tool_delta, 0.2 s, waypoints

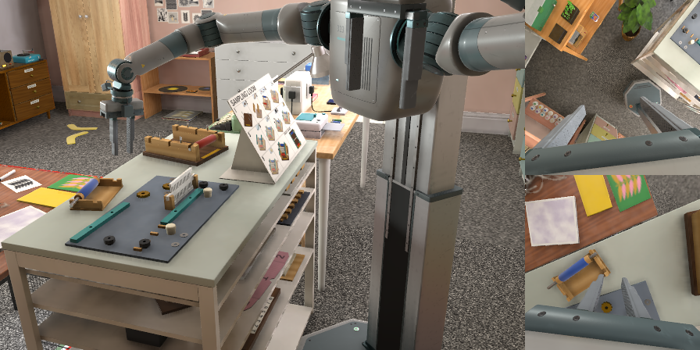R -472 576 1637, -11 99 -4, 75 11 65, 42. L 183 203 839, -1 100 0, -45 0 89, 128. Base. Camera 698, -1 38 92, 100 2 0

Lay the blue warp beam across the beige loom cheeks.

R495450506501503527500 L500500500 B500500500
